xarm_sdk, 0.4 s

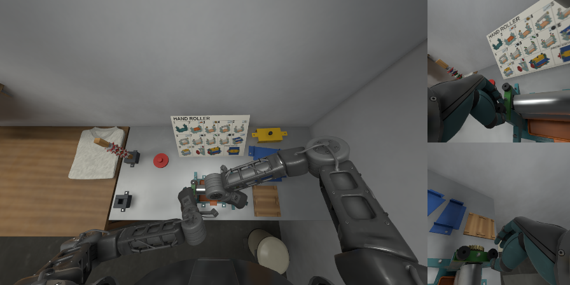R 223 -105 993, 0 0 -100, -43 -90 0, 32, tips 15 23 125, 23 70 125, 6 70 125, -10 41 66. L 223 105 983, 1 0 -100, -87 -50 -1, 18, tips 15 -29 124, 24 -61 125, 6 -62 125, -10 -43 56. Base. Head 0 69. Camera 216 0 1722, 36 0 -93, 0 -100 0
right.set_servo_cartesian([223.5, -104.5, 992.9, 179.9, -0.1, -25.4])
right.set_gripper_position(283)
right.move_thumb(15.0, 23.1, 124.6)
right.move_index(23.4, 70.0, 125.5)
right.move_middle(6.0, 70.0, 125.3)
right.move_ring(-9.9, 40.5, 66.4)
left.set_servo_cartesian([223.3, 104.9, 982.7, -179.6, 0.0, -60.0])
left.set_gripper_position(156)
left.move_thumb(14.5, -29.2, 124.0)
left.move_index(23.6, -61.2, 125.3)
left.move_middle(6.1, -62.5, 124.8)
left.move_ring(-9.8, -42.7, 55.5)
base.move(0.0, 0.0, 0.0)
head.move(0.0, 68.8)

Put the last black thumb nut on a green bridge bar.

right.set_servo_cartesian([223.5, -105.1, 974.3, 179.9, -0.1, -25.4])
right.move_thumb(15.2, 23.0, 124.6)
right.move_middle(6.0, 69.7, 125.4)
right.move_ring(-9.9, 40.5, 66.5)
left.set_servo_cartesian([224.1, 104.9, 970.3, -179.4, -0.6, -60.0])
left.set_gripper_position(25)
left.move_thumb(15.1, -42.3, 120.1)
left.move_index(22.7, -55.5, 123.5)
left.move_middle(5.8, -55.6, 122.1)
left.move_ring(-9.8, -42.4, 56.2)
